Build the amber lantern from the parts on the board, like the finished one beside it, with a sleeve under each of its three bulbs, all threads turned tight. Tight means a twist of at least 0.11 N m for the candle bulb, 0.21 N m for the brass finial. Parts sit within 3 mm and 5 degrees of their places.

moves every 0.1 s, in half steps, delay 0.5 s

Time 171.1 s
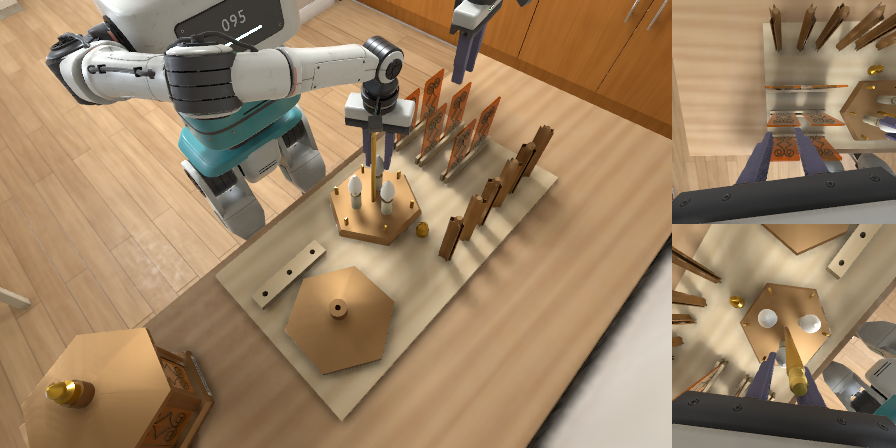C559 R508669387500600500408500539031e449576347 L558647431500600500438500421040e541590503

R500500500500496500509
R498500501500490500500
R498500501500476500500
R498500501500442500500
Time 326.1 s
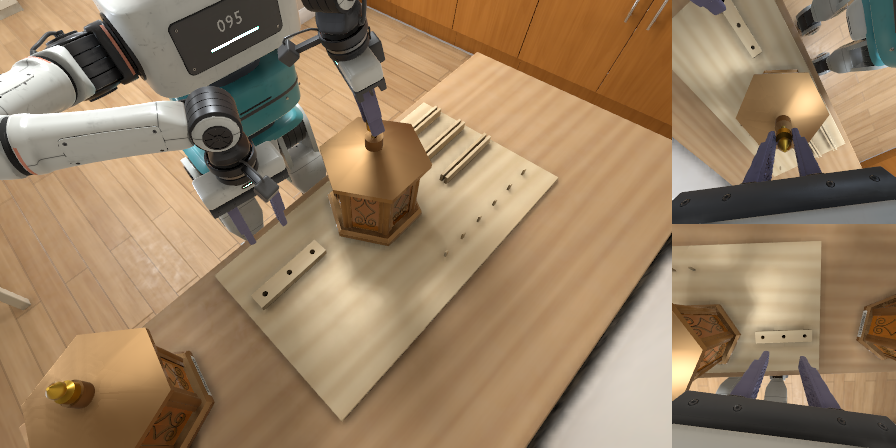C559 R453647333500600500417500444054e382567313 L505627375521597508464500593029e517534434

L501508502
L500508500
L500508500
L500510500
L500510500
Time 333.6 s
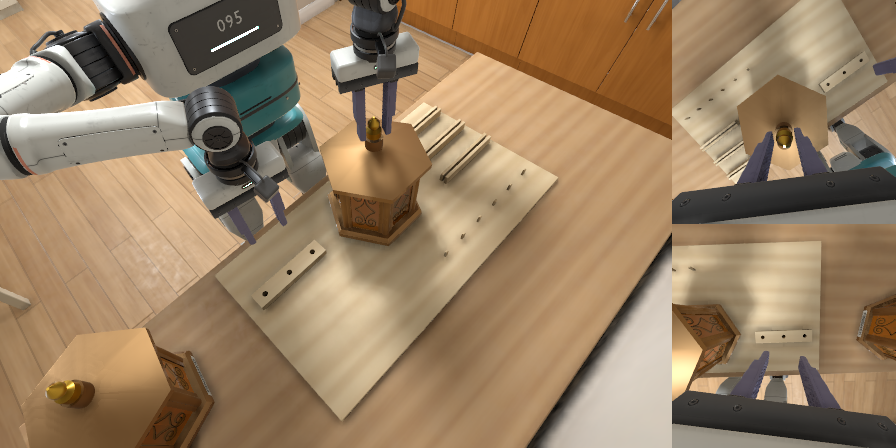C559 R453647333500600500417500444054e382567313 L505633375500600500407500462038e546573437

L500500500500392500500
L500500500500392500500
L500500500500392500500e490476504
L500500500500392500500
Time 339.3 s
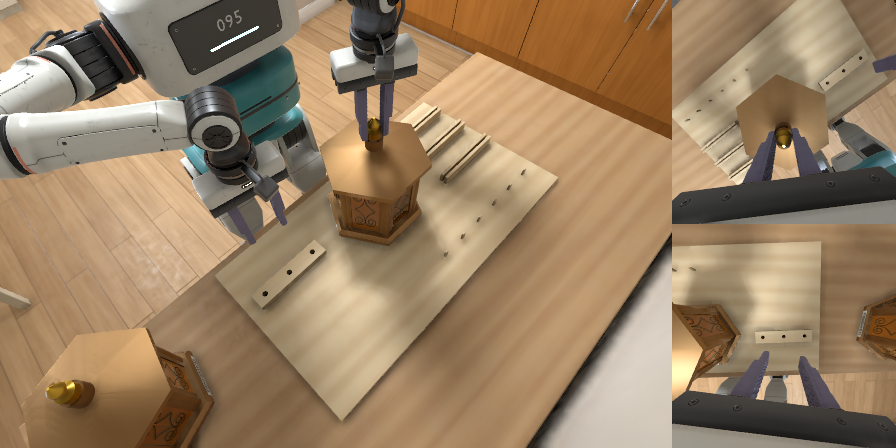C559 R453647333500600500417500444054e382567313 L504633375500600500401500484029e546573437

L502500499500498500509
L502500499500488500500
L502500499500474500500
L502500499500440500500
L500500500500408500500e494480502
L497500500500394500500
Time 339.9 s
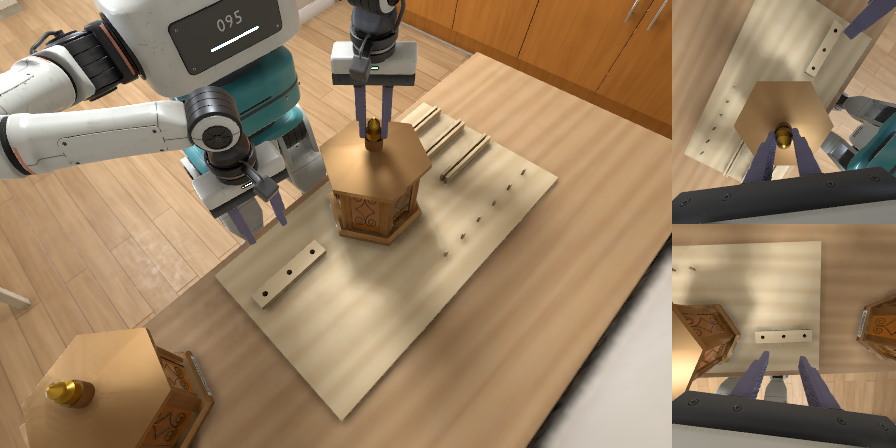C559 R453647333500600500417500444054e382567313 L504633375500600500401500513029e546574437

L497500500500392500500
L500500500500392500500e494480502
L501500502500392500500
L500500500500392500500
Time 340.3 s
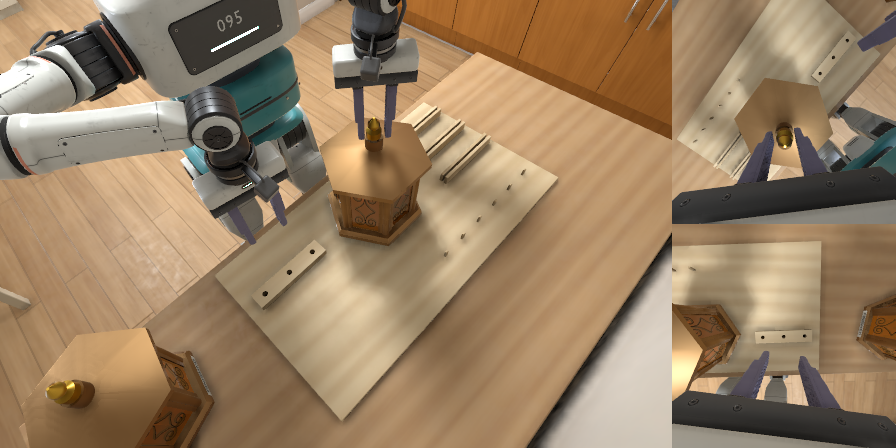C559 R453647332500600500417500444054e382567313 L505633375500600500401500489038e546574437

L500500500502394499500e493478504
L500500500502394499500
L498500501499392498500
L500500500499392498500e492478507
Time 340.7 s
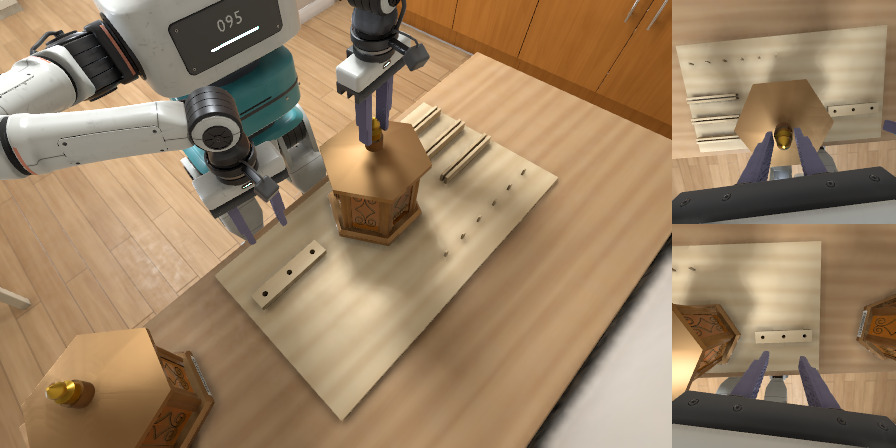C559 R453647332500600500417500444054e382567313 L505633375500600500441500419038e545569438

L500498500500392500500
L500500500500392500500e490476504
L500500500500392500500
L500500500500392500500e488476505
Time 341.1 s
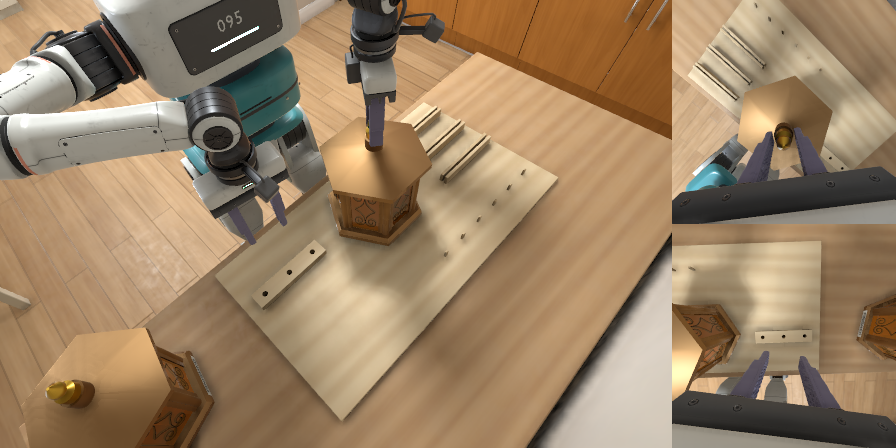C559 R453647333500600500417500444054e382567313 L505633375500600501519501402038e544565438

L500500500500392500500
L499500498500392500500
L500500500500392500500e486474505
L500500500499392498500
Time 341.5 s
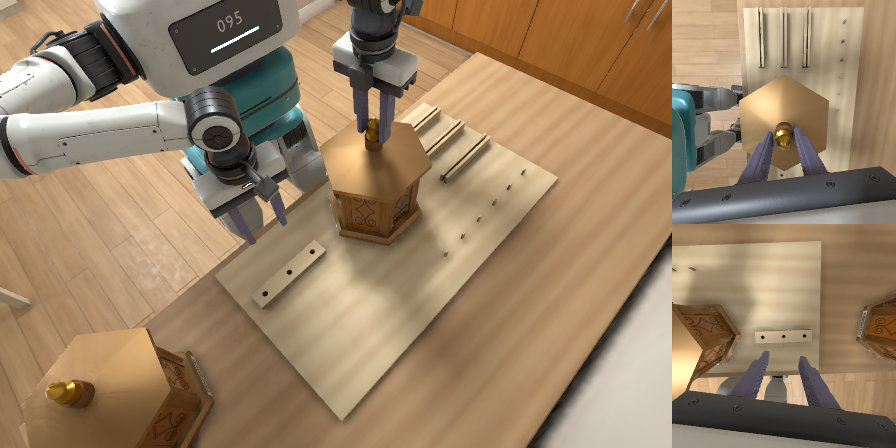C559 R453647332500600500417500444054e382567313 L505633375501600500585500448038e542560440

L500498500499392498500
L500500500500394500500e481472503
L500500500500394500500
L500500500500392500500e479470503
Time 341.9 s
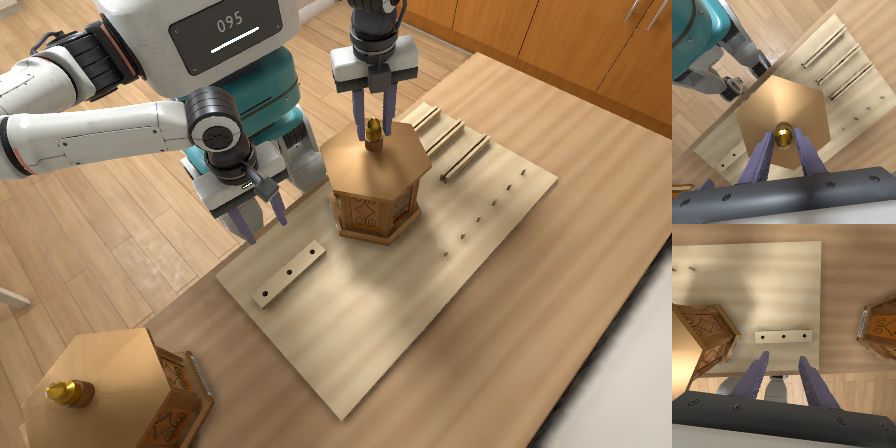C559 R453647333500600500417500444054e382567313 L504633375500600501596500528038e540556440

L500500500500392500500
L500500500499392498500e474468504
L500500500499400498500
L500498500500438500500
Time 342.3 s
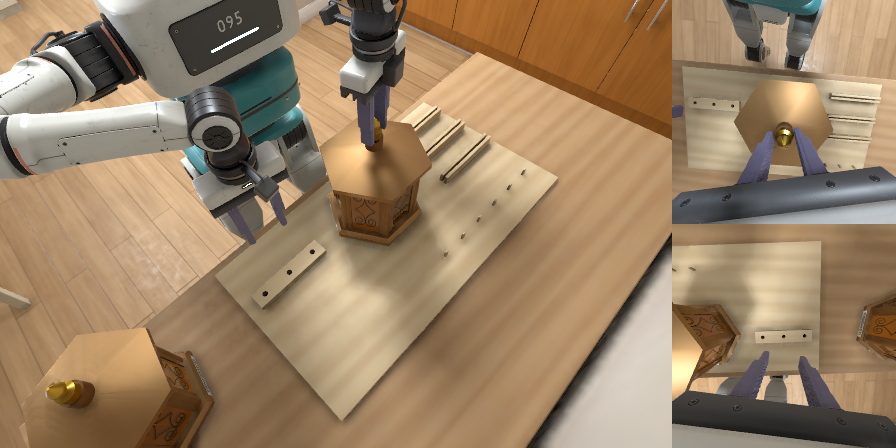C559 R453647333500600500417500444054e382567313 L505633375500600501544499590038e536549441

hold
hold
hold
L500500500500500500485
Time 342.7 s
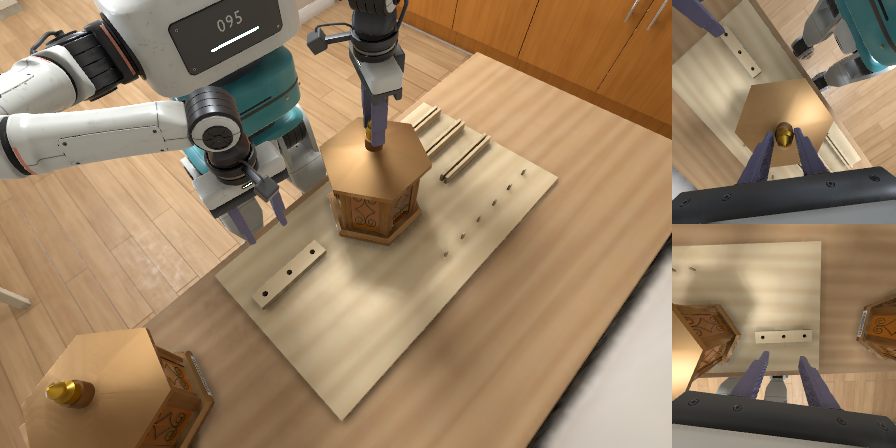C559 R453647333500600500417500444054e382567313 L505633375500600501464500593038e530543441

L500500500500502500500
L500500500500510500500
L502500499498524501500
L502500499498558501500e513514502
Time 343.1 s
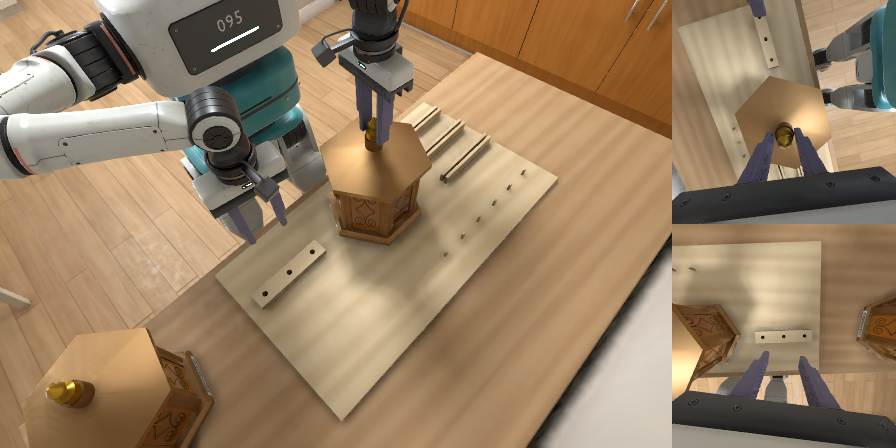C559 R453647333500600500417500444054e382567313 L505633375500600501440499580038e528541441

L500500500500592500493
L500500500500606500504
L500500500500608500500e524528497
L500500500500608500500
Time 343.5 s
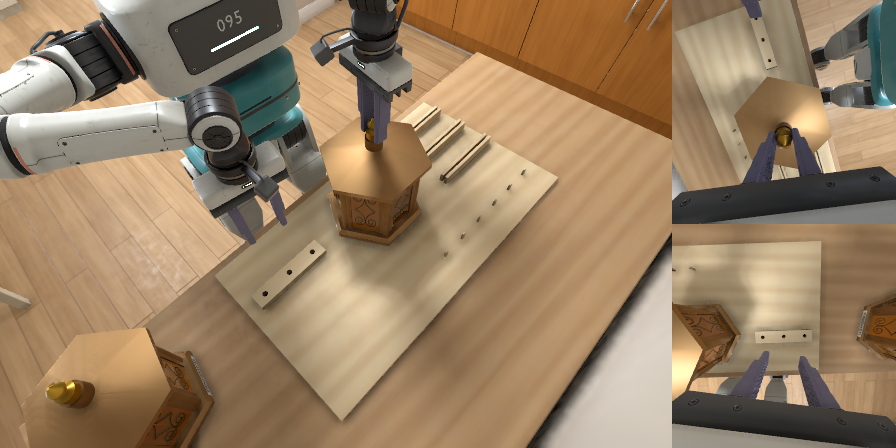C559 R453647333500600500417500444054e382567313 L504633375500600501444499583029e529541441

L500500500500608500500e520528499
L500500500501608502500
L500500500501608502500e516526497
L500500500500608500500
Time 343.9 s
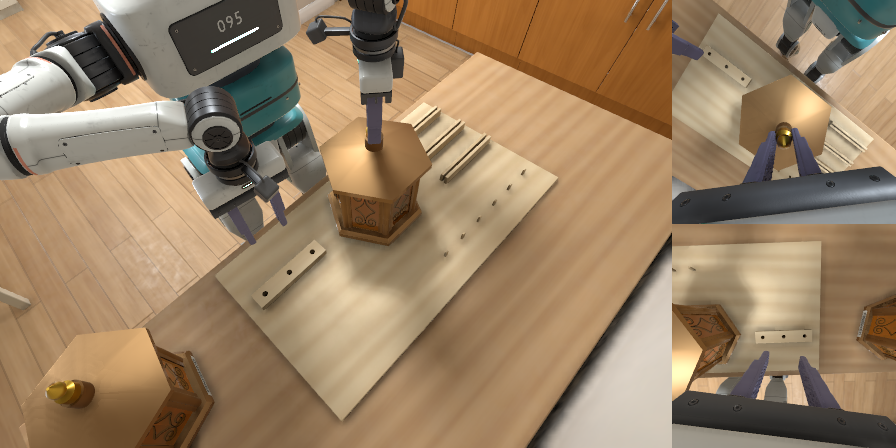C559 R453647332500600500417500444054e382567313 L504633375500600501510499600029e533546441

L500500500500608500500e513524497
L500500500501608502500
L500500500500608500500e513522497
L500500500500608500500
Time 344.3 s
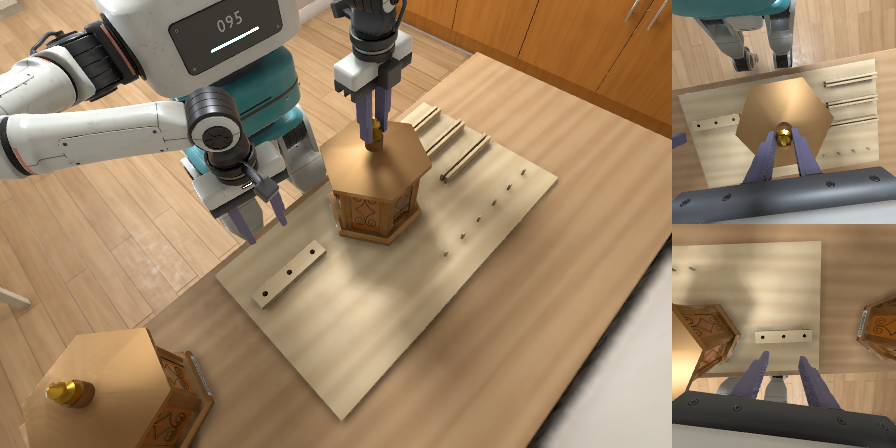C559 R453647333500600500417500444054e382567313 L504633375500600501580499560029e538553441

L500500500501608502500e510522496
L500500500501608502500
L502500499501608502500e509520498
L502502499501608502500
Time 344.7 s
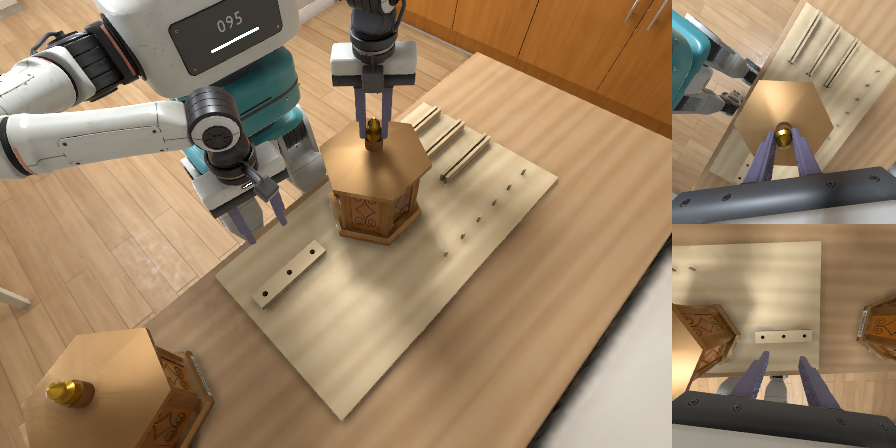C559 R453647333500600500417500444054e382567313 L504633375500600501598500481029e541558440

L502502499500608500500
L502502499500608500500e506518498
L502500499501608502500
L502500499501608502500e505516496
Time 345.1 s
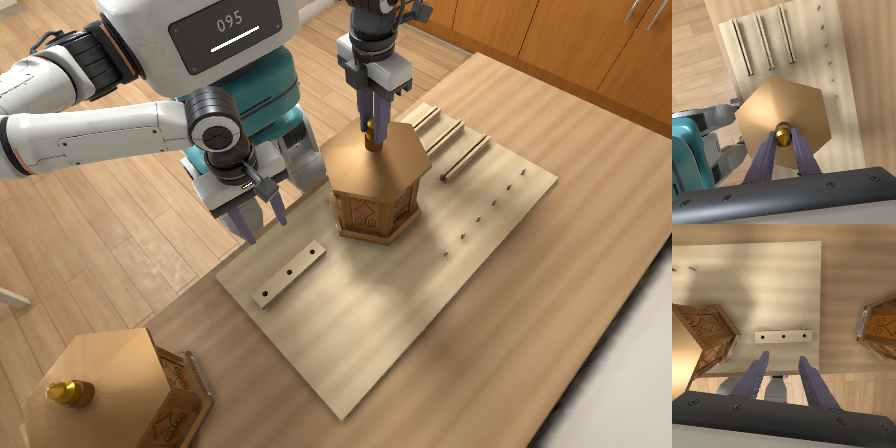C559 R453647333500600500417500444054e382567313 L504633375501600500552500415029e543563439

L502500499500610500500
L502502499500608500500
L502502499500608500500e505516496
L502502499500608500500
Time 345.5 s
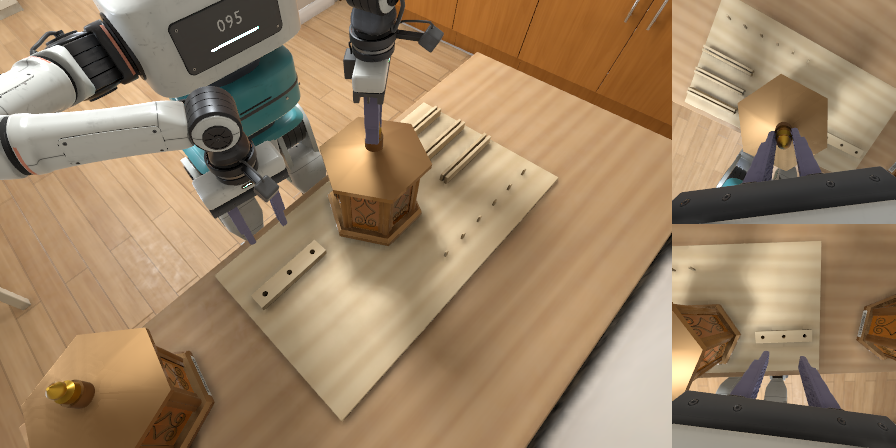C559 R453647333500600500417500444054e382567313 L504633375500600500472500404029e545568438

L502502499500600500500
L502500499500562500500
L502500499500522500500
hold
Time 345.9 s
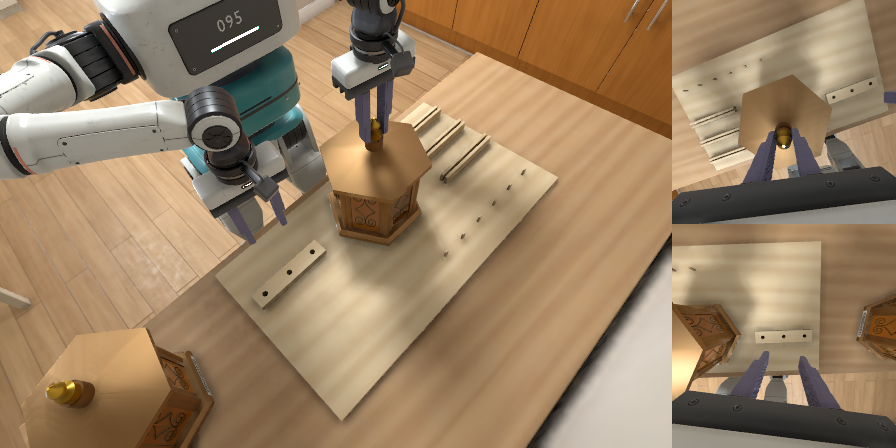C559 R453647333500600500417500444054e382567313 L504633375500600501410500456029e546572437

hold
L502500499500498500510
L502500499500496500509e498494501
L502500499500488500500e497488503
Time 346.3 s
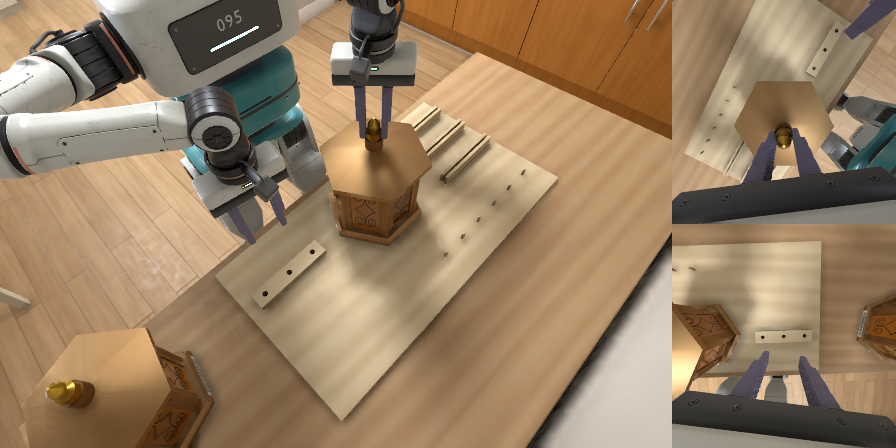C559 R453647333500600500417500444054e382567313 L504633375500600500401500513029e547575436

L502500499500476500500
L502500499500442500500
L500502500500408500500
L498500501500394500500e497482505
L498500501500392500500
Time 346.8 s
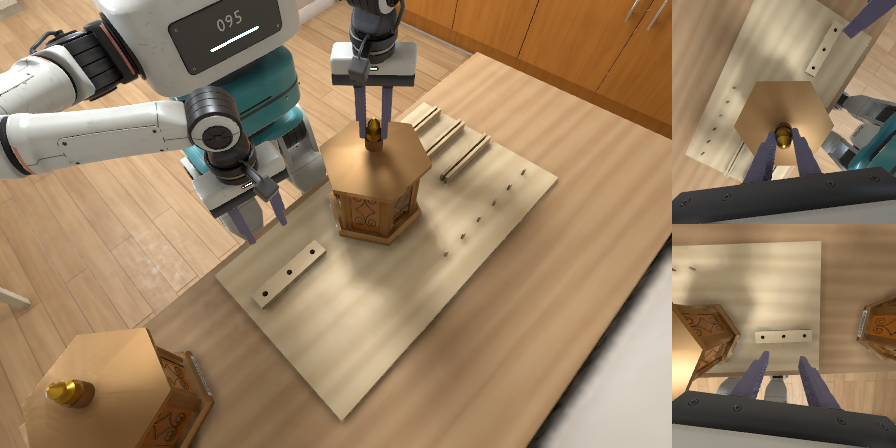C559 R453647333500600500417500444054e382567313 L504633375500600500401500512029e547575436

L498500501500392500500
L500500500500392500500e494480505
L500500500499392498500
L499500498499392498500
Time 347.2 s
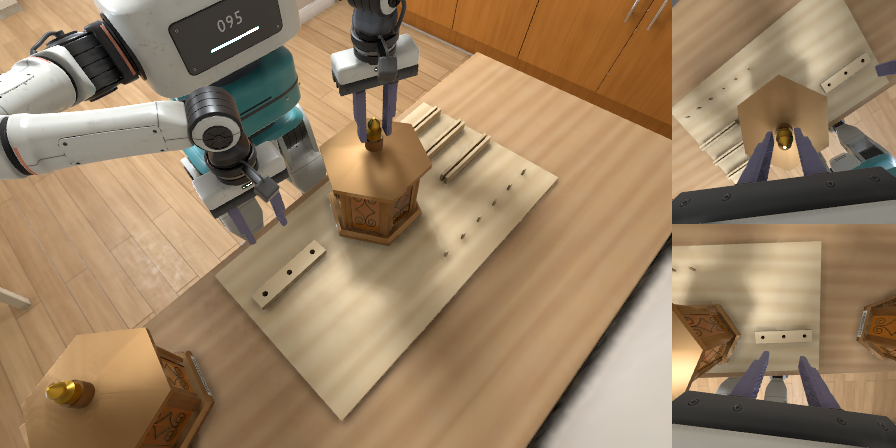C559 R453647333500600500417500444054e382567313 L505633375500600500408500461038e546573437

L500500500500392500500e493478504
L500500500500392500500
L500500500500392500500
L500500500500392500500e491478502
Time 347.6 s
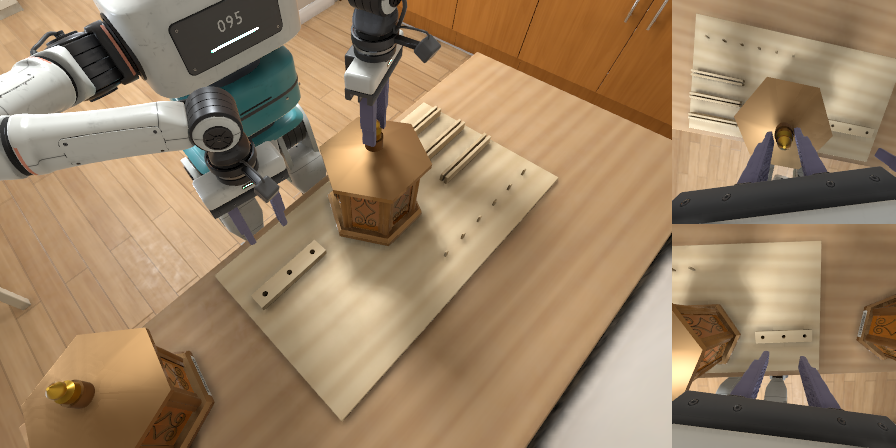C559 R453647333500600500417500444054e382567313 L505633375500600500467500406038e545569438

L500500500500392500500
L500498500500392500500e488474505
L500500500500392500500
L500500500500392500500
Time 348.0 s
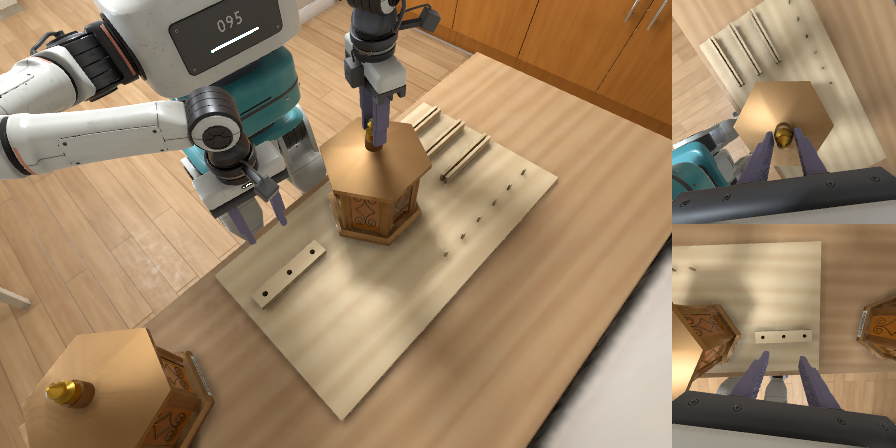C559 R453647333500600500417500444054e382567313 L505633375500600500547500412038e544565439

L500500500500392500500e487474503
L500500500500392500500
L500500500500392500500
L500500500500392500500e483472504
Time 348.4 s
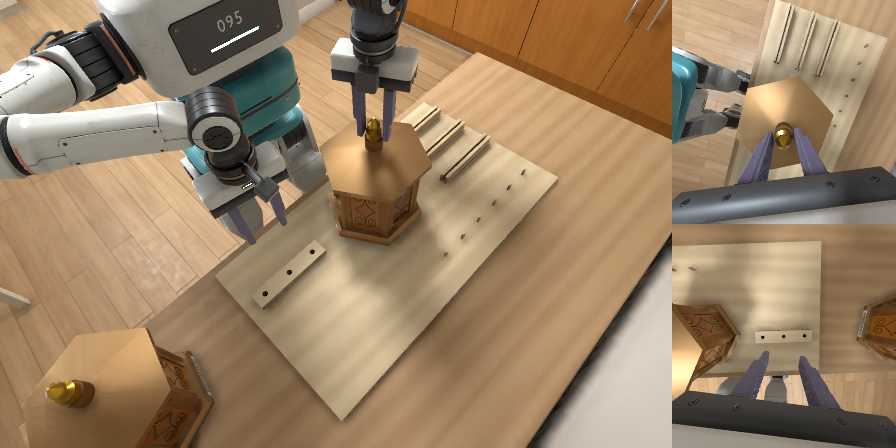C559 R453647333500600500417500444054e382567313 L505633375500600500597500476038e542560440

L500498500499392498500
L498498501499392498500
L500500500500392500500e479470503
L500502500500392500500
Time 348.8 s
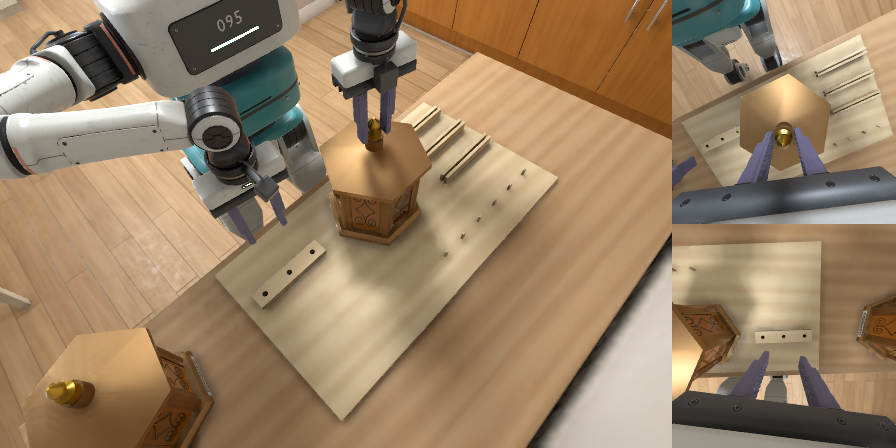C559 R453647333500600500417500444054e382567313 L505633375500600501583499555038e539554440

L499500498500392500500
L500500500500400500500e473470502
L500500500499438498500
hold
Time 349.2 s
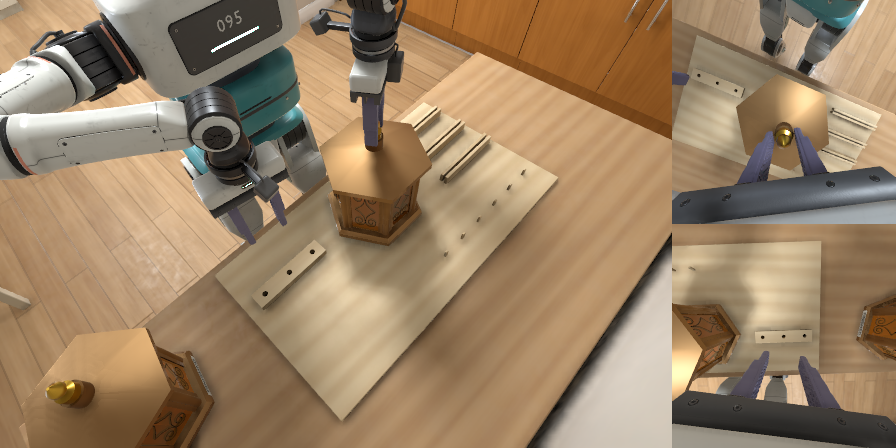C559 R453647333500600500417500444054e382567313 L504633375500600500515500599038e535549441

L500500500500498500500
hold
L500500500500500500484
hold
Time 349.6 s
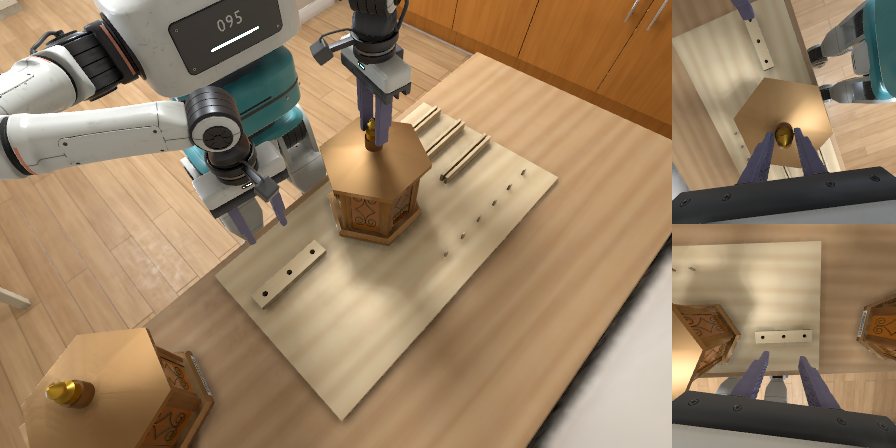C559 R453647333500600500417500444054e382567313 L505633375500600501443500582038e529542441

L500500500500504500500
L500500500500512500500
L502500499500524500500
L502500499500558500500
L502500499501592502493
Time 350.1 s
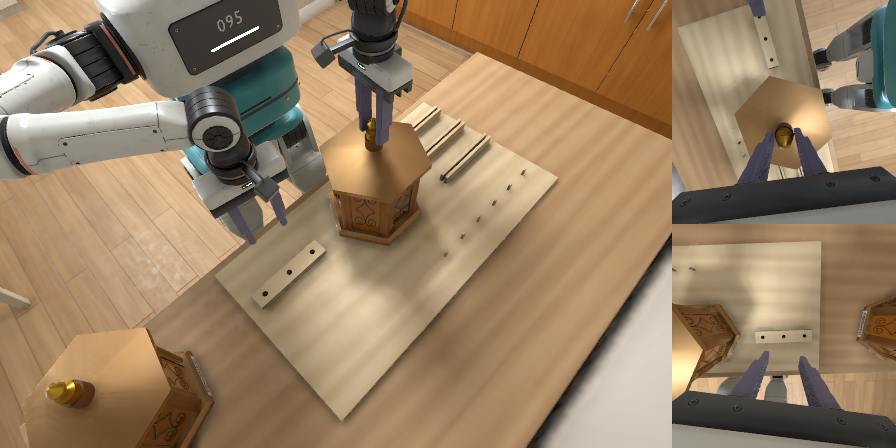C559 R453647333500600500417500444054e382567313 L504633375501600501440500580038e528541441

L502500499501606502500e527530500
L502500499501608502500
L502500499501608502500e520528499
L502500499501608502500
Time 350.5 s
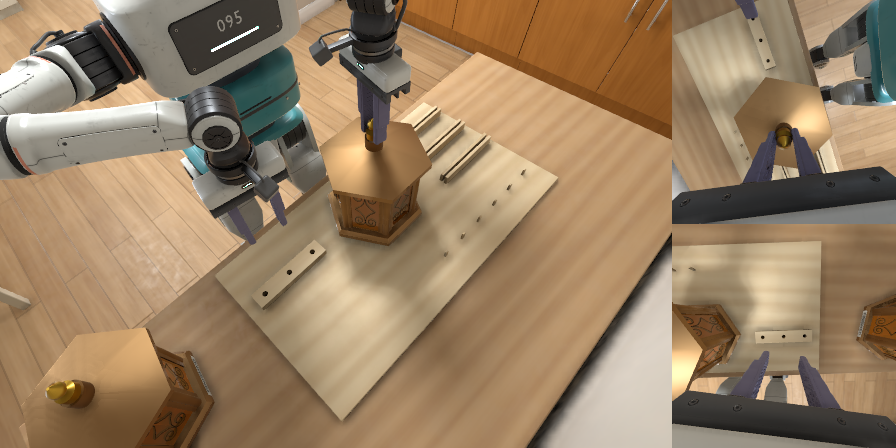C559 R453647333500600500417500444054e382567313 L504633375501600501448500585029e529542441

L502500499500608500500
L502500499500608500500e516524497
L502500499500608500500
L502500499500608500500
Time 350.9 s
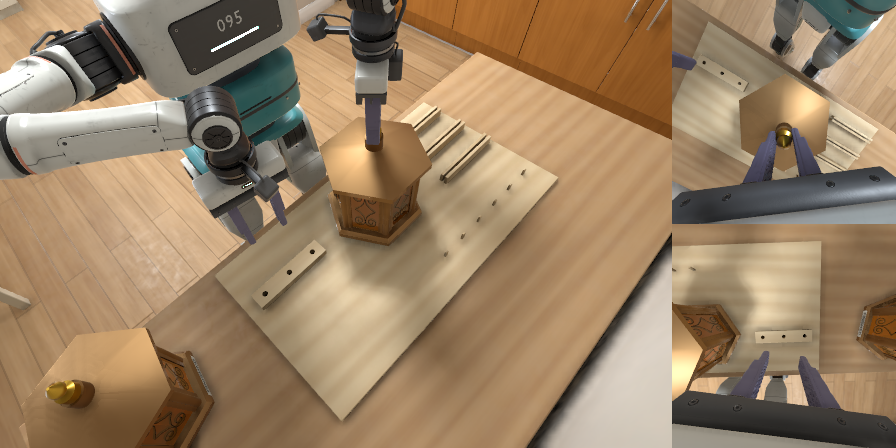C559 R453647333500600500417500444054e382567313 L504633375501600500521500598029e535548441

L502500499500608500500e512522495
L502500499500608500500
L502500499500610500500e509522495
L502500499501610502500
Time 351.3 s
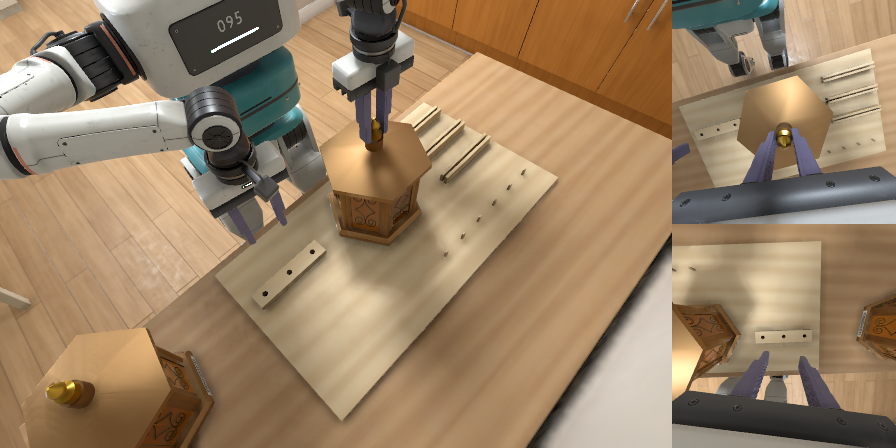C559 R453647333500600500417500444054e382567313 L504633375500600500586500551029e539554441

L500500500501608502500e507520496
L500500500500608500500
L500500500500608500500
L500500500501608502500e506518495
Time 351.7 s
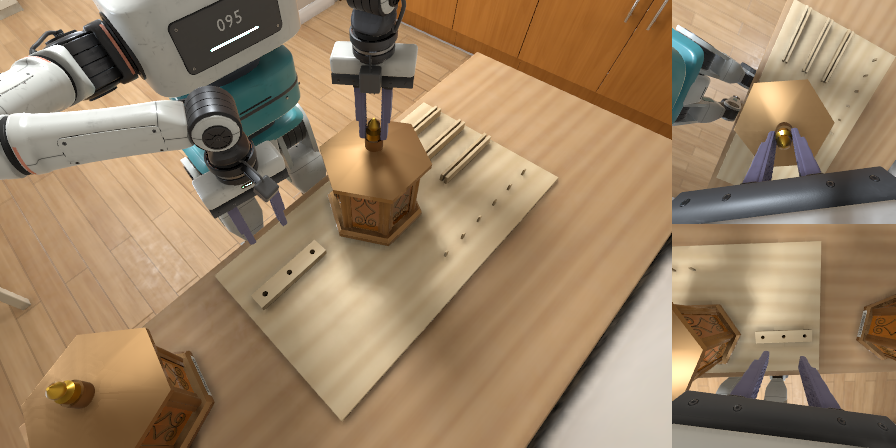C559 R453647333500600500417500444054e382567313 L504633375500600500596500471029e542560440

L500500500501608502500
L500500500501608502500
L500500500500608500500e503516495
L500500500500608500500
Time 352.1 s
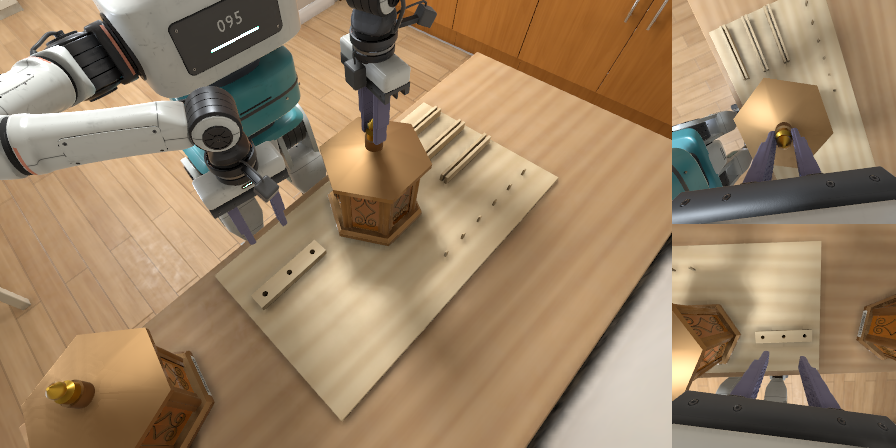C559 R453647333500600500417500444054e382567313 L505633375500600500542500409029e544565439

L500500500500610500500
L500500500500610500500e502516493
L500500500500608500500
L500500500502600499500e502510496
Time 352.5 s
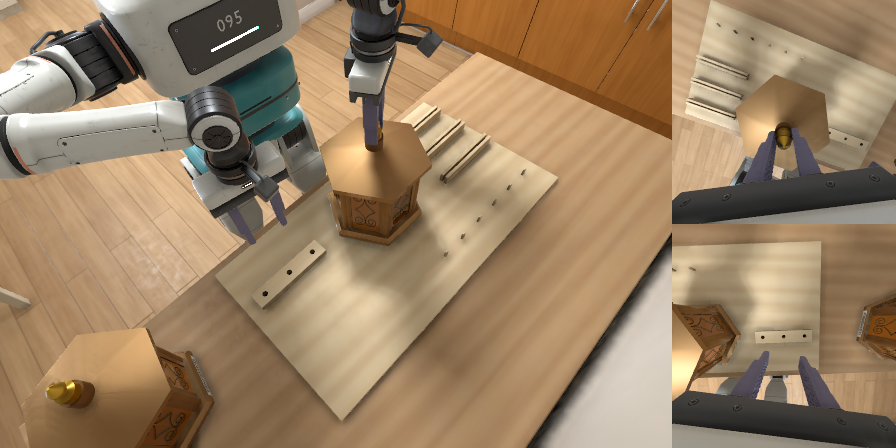C559 R453647333500600500417500444054e382567313 L504634375500600500462500408029e545570438

L500500500502562499500
L500500500500522500500
hold
hold
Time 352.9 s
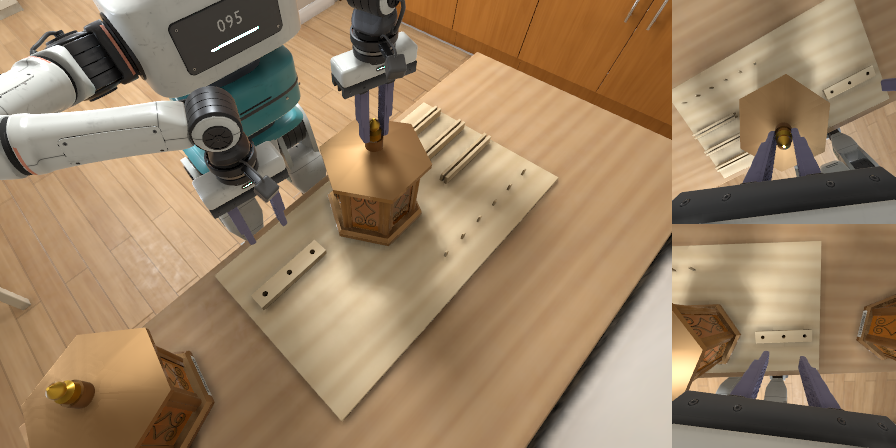C559 R453647333500600500417500444054e382567313 L504634375500600500406500467029e546573437

L500500500500498500510
L500500500500496500500
L500500500500490500500
L500500500500476500500
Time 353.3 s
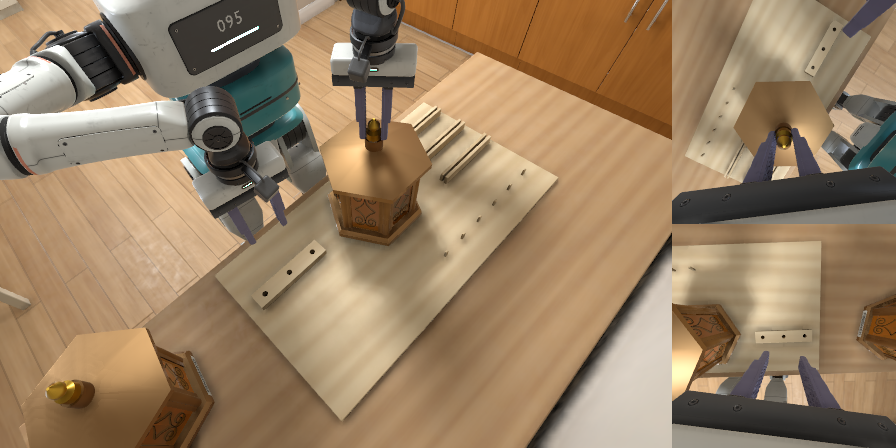C559 R453647333500600500417500444054e382567313 L504634375500600500401500515029e547575436

L500500500500440500500
L500500500500404500500e495482504
L500500500500388500500
L500498500500384500500
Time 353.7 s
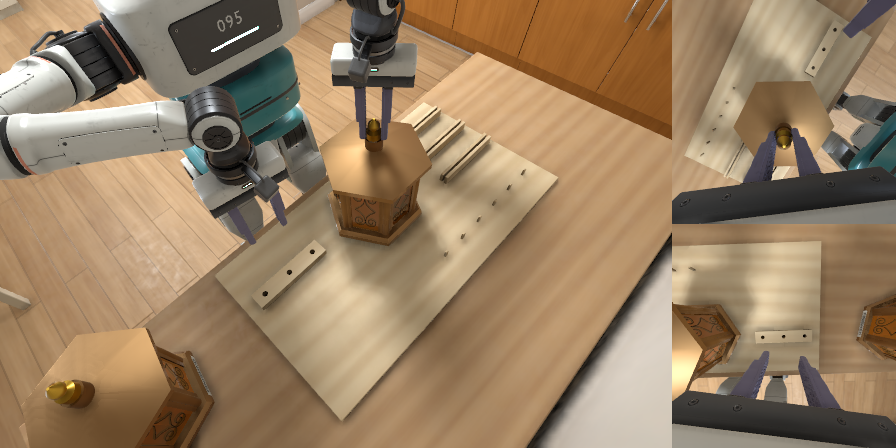C559 R453647333500600500417500444054e382567313 L504634375500600500401500513035e547575436

L500500500500384500500e495480504
L500500500502386499500
L500500500500386497500e494480502
L500500500499386498500e494480505
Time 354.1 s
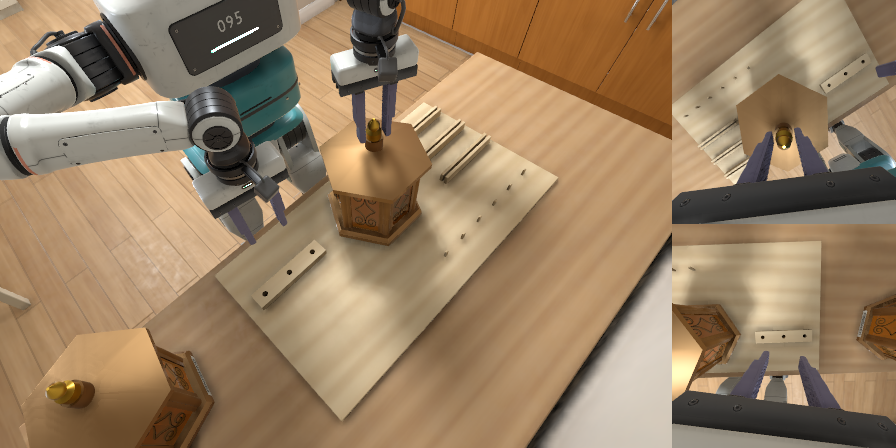C559 R453647333500600500417500444054e382567313 L505634375500600500409500459039e546573437

L500500500500386500500e492476507
L500500500500384500500
L500500500500384500500
L500500500500386500500e491476505
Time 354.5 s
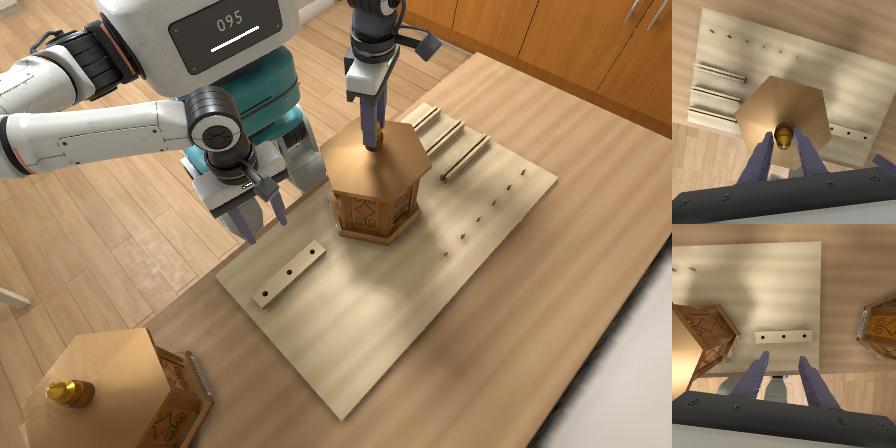C559 R453647333500600500417500444054e382567313 L504634375500600501473501404039e545569438

L500500500500386500500
L500498500499384498500
L500500500499384498500e488474505
L500500500500386500500
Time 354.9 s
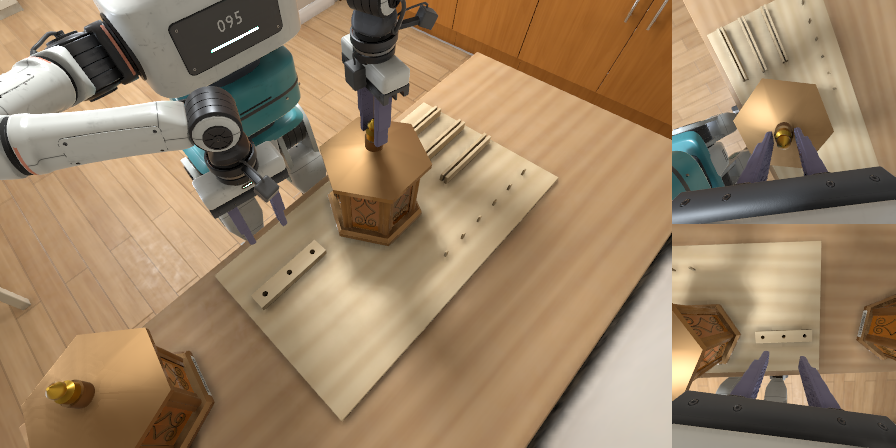C559 R453647333500600500417500444054e382567313 L504634375500600500558500419039e544565439

L500500500500386500500e486472505
L500500500500386500500
L500498500500386500500e483470504
L500498500500384500500
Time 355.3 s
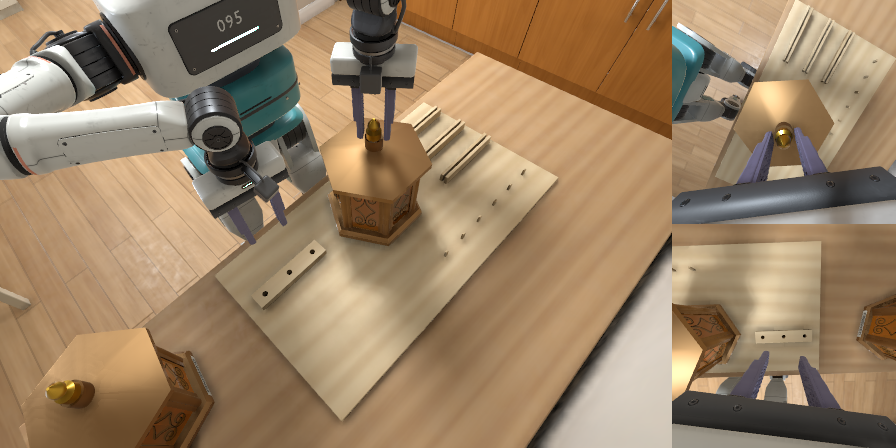C559 R453647333500600500417500444054e382567313 L505634375501600500600499493039e542560440

L500500500500384500500e480470504
L500500500499386498500
L500500500499386498500e474468504
L498500501500394500500
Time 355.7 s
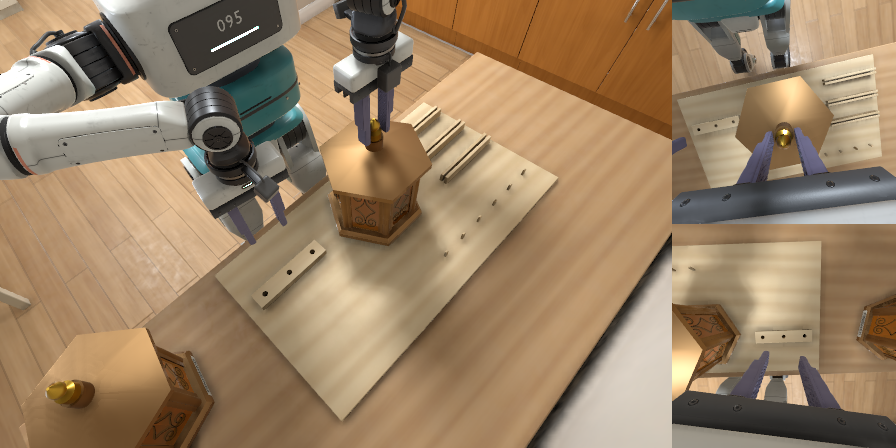C559 R453647333500600500417500444054e382567313 L505634375500600501569499572039e538554440

L500500500500434500500
hold
hold
L500500500498500501500
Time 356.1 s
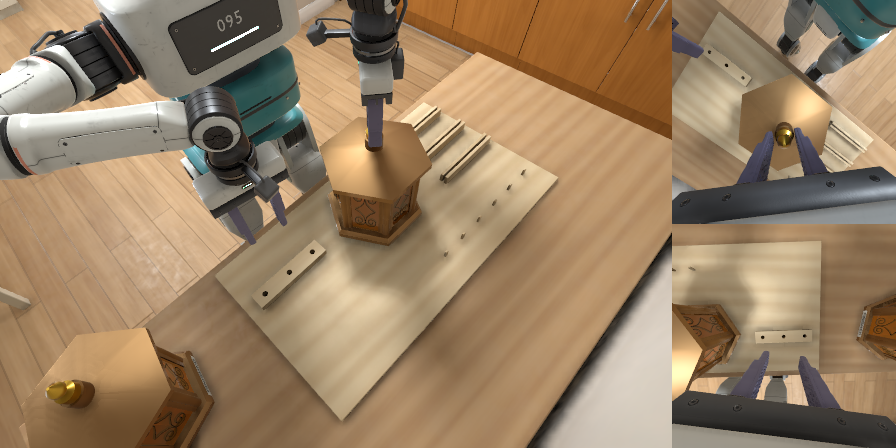C559 R453647333500600500417500444054e382567313 L505634375501600501487499599039e534547441

hold
hold
L500500500500502500484
hold
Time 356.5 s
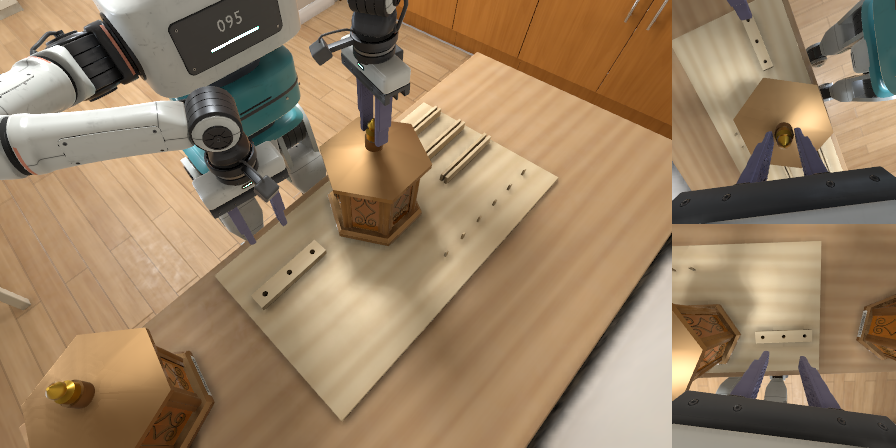C559 R453647333500600500417500444054e382567313 L505634375500600501449499586039e530543441

L500500500500510500500
L500500500500524500500
L500500500500560500500e511512498
L500500500500598500500
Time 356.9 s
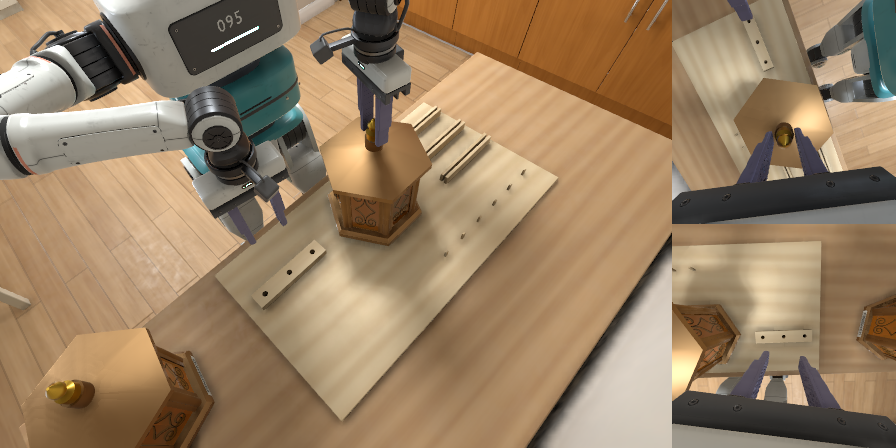C559 R453647333500600500417500444054e382567313 L505634375500600500449500586039e531543442

L500500500500612500493
L500500500500614500500e521530497
L500500500500616500500
L500500500500616500500e516528497
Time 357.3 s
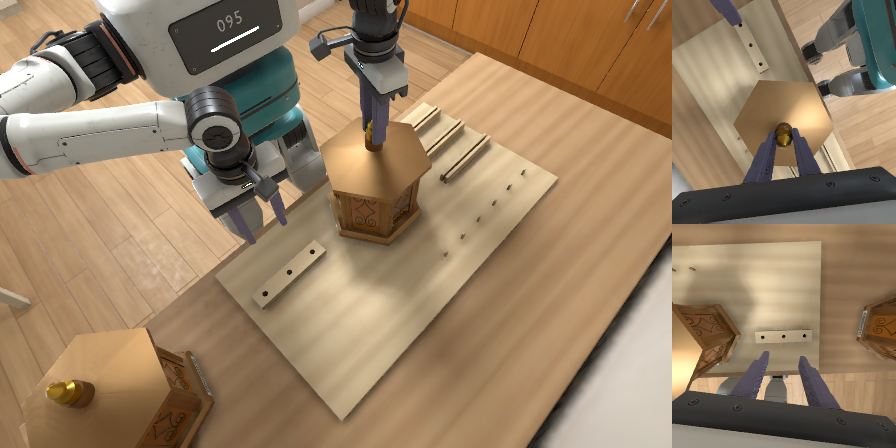C559 R453647333500600500417500444054e382567313 L505634375500600500463500593029e532544441

L500500500501614502500
L500500500501614502500e514526495
L500500500500616500500
L500500500500616500500
